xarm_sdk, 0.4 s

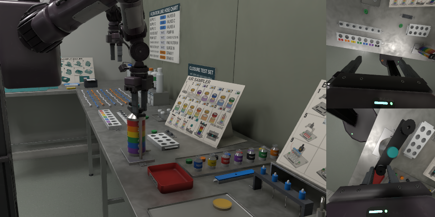R 389 -176 209, 1 0 -100, 87 48 1, 37. L 435 271 366, 0 0 -100, 0 -100 0, 110. Base. Camera 22 -1150 454, 42 88 -23, 90 -43 1
right.set_servo_cartesian([388.8, -175.7, 208.9, 179.6, 0.2, 119.0])
right.set_gripper_position(283)
left.set_servo_cartesian([434.7, 271.0, 365.7, 179.9, 0.1, 0.0])
left.set_gripper_position(850)
base.move(0.0, 0.0, 0.0)

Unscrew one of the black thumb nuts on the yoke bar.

right.set_servo_cartesian([389.4, -176.1, 208.8, 179.9, -0.2, 69.4])
left.set_servo_cartesian([434.5, 270.7, 365.9, 179.9, 0.1, 0.0])
base.move(-0.1, 0.0, 0.0)
